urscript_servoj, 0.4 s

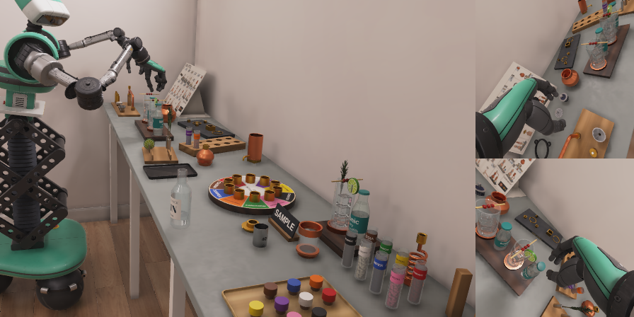R joints 66 44 -40 113 54 -89 31, 538 -151 237, 5 0 -100, 95 30 5, 18, tips 15 31 125, 24 63 125, 7 63 126, -10 40 66, -21 39 59. L joints 66 75 -40 97 96 -74 -17, 520 359 243, 0 -2 -100, -82 57 -1, 52, tips 15 -13 124, 24 -80 125, 6 -80 125, -10 -40 66, -21 -39 59. Torso joints 238. Base. Camera 178 -2134 568, 35 89 -30, 94 -34 7
servoj([1.1456, 0.7738, -0.6956, 1.9764, 0.9381, -1.5521, 0.5359]) # right
rq_move(208) # right
set_thumb([0.015, 0.031, 0.125]) # right
set_index([0.024, 0.063, 0.125]) # right
set_middle([0.007, 0.063, 0.126]) # right
set_ring([-0.010, 0.040, 0.066]) # right
set_little([-0.021, 0.039, 0.059]) # right
servoj([1.1502, 1.3107, -0.6928, 1.6928, 1.6739, -1.2995, -0.2954]) # left
rq_move(118) # left
set_thumb([0.015, -0.013, 0.124]) # left
set_index([0.024, -0.080, 0.125]) # left
set_middle([0.006, -0.080, 0.125]) # left
set_ring([-0.010, -0.040, 0.066]) # left
set_little([-0.021, -0.039, 0.059]) # left
set_torso([0.238])
set_base([0.000, 0.000, 0.0000])

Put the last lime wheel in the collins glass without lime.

servoj([1.0342, 0.9787, -0.5159, 1.9428, 1.2947, -1.4448, 0.0907]) # right
rq_move(209) # right
set_thumb([0.015, 0.030, 0.125]) # right
set_ring([-0.010, 0.040, 0.065]) # right
servoj([1.1508, 1.3107, -0.6927, 1.6938, 1.6730, -1.3001, -0.2945]) # left
rq_move(117) # left
set_little([-0.021, -0.040, 0.059]) # left
set_base([0.000, 0.000, 0.0001])
